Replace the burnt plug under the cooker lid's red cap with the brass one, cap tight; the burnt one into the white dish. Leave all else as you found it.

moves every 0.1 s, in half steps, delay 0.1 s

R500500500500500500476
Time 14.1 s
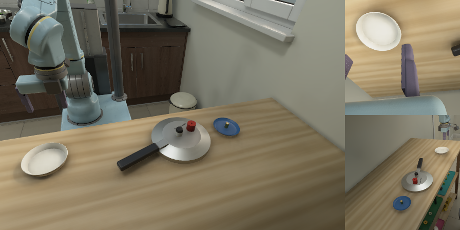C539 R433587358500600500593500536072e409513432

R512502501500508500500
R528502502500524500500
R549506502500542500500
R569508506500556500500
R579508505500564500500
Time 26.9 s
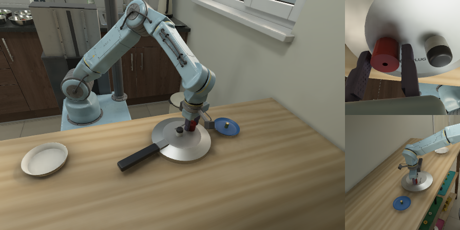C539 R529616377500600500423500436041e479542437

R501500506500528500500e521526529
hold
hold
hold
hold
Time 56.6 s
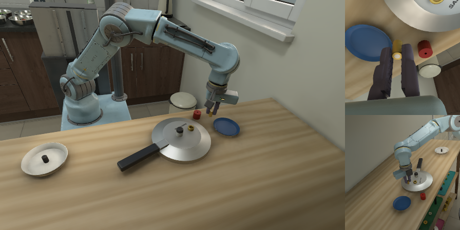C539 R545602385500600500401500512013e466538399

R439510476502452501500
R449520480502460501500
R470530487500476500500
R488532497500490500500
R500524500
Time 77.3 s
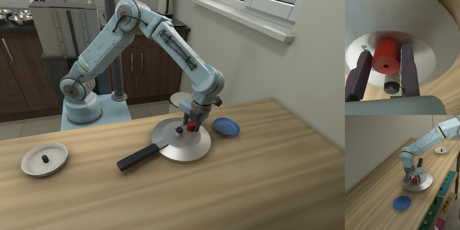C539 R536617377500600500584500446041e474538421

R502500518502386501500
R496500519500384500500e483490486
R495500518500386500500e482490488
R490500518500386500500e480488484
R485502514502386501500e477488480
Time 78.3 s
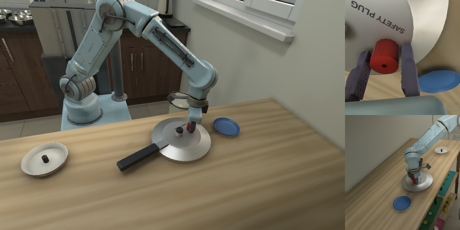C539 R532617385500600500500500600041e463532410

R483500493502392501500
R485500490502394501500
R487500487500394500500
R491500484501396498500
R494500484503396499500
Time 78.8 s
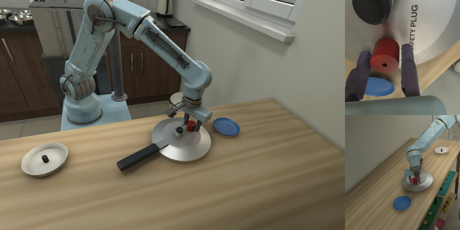C539 R528616382500600500416500554041e457531403

R500500483500396500500e494506474
R502500482500396500500e497508476
R505500486500406500500
R508500488503424499500
R509500497501448498460
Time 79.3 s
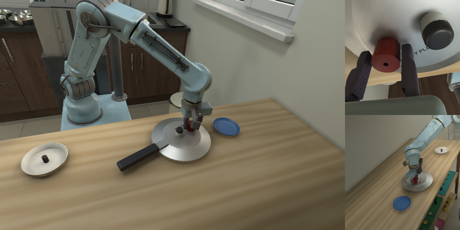C539 R528616378500600500407500463041e455533395

R506500499500476500500
R502500501
R502500501500500500500
hold
hold
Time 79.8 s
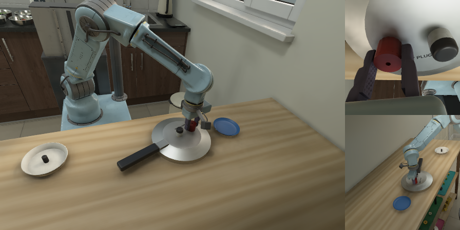C539 R529616377500600500419500442032e455534393

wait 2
R499502502500520500500
R497504505500544500500
R496504509500570500500
R497504512499590502500
R500504514499602502500
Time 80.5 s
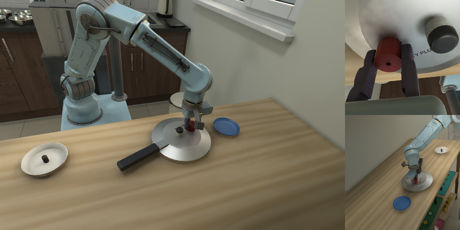C539 R528616378500600500405500469032e456533395

R503506514500608500500
R505506513499608502500
R507506512499608502500
R509506511499610502500
R512506508499610502500
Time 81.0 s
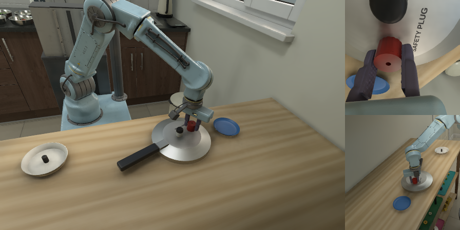C539 R529616382501600500421500561032e458532403

R513506506499610502500
R515506503500612500500
R514506500500614500500
R514506497499614502500
R513506495499616502500
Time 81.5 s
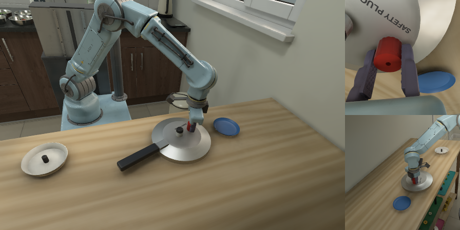C539 R533616383501600500511500599032e463533410

R511506491500616500500e527512528
R510506490500618500500
R507506486499620502500
R503506485499622502500
R500506483499622502500
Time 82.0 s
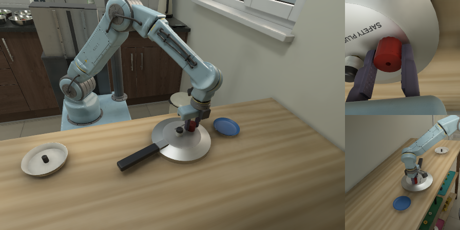C539 R536616381500600500593500537032e470535416

R497506483499618502500
R493506486499620502500
R490506486499622502500
R488506489499618502500
R486506493497620501500
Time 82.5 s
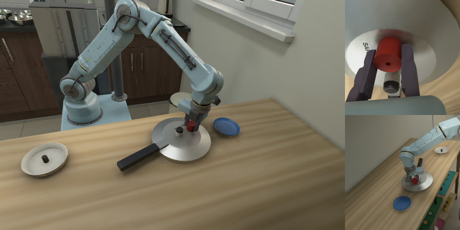C539 R535617377500600500574500433032e474538422

R485506494497622501500
R484506499499620502500e521516543
R484506502499620502500e523520547
R485506504497614501500
R488506507497602501500
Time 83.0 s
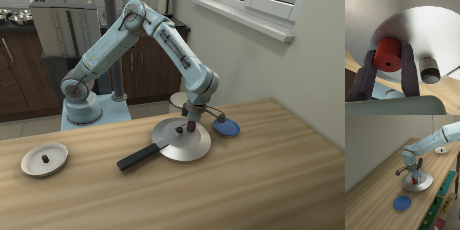C539 R531617376500600501472501404032e478541432

R491506506499588502500
R494506505499568502500
R495506504497552501500
R495506504499538502500e520524528
R498504503499528502500
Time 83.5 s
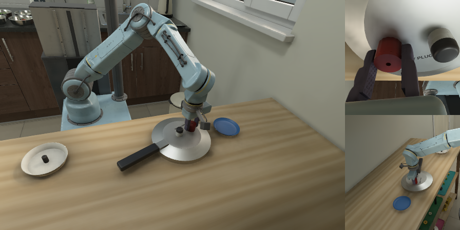C539 R529617378501600500416501446032e482545441

R499504502499516502500e515518517
R498504499
R498504499
hold
R498504499499502502512
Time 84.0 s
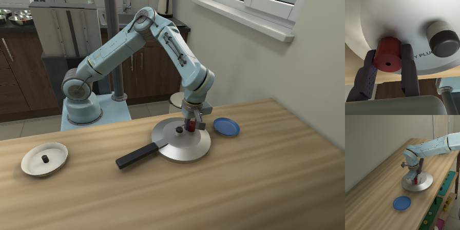C539 R529617378500600500410501457032e485548444

R498502499
hold
hold
R498496499
R497486498
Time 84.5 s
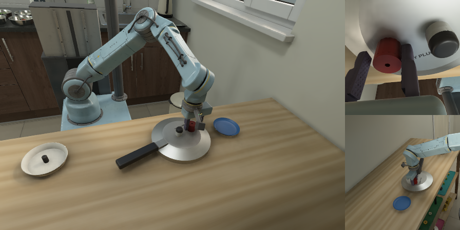C539 R529617378500600500409500458044e485549445

R494474498
R496456499
R496440499500498500500
R491426503500492500500
R480424508500482500528
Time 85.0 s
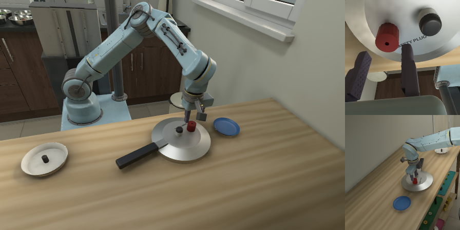C539 R527606378500600500410500457044e481544444

R465432515500468500500
R455442520502458501500
R454452522502460501500
R460460519500464500500
R470472511500474500500
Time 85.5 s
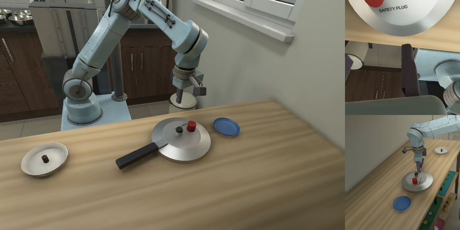C539 R517589382500600500428500431072e466531444

R484484506502484501500
R492494504
hold
hold
hold
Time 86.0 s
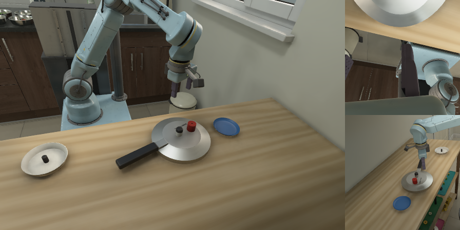C539 R513586384500600500436500423072e459527443

hold
hold
hold
hold
hold
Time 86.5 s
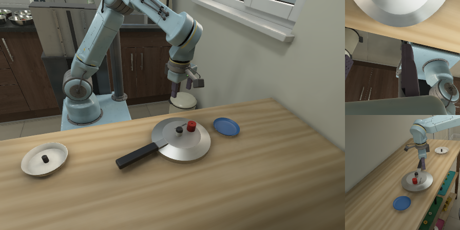C539 R514586384500600500436500424072e459527443

hold
hold
hold
hold
hold
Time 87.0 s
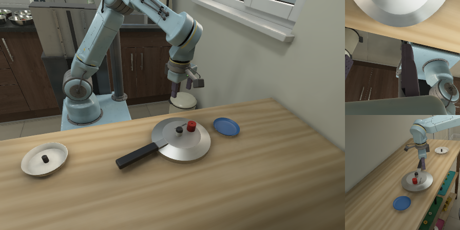C539 R514586384500600500436500424072e459527443

done
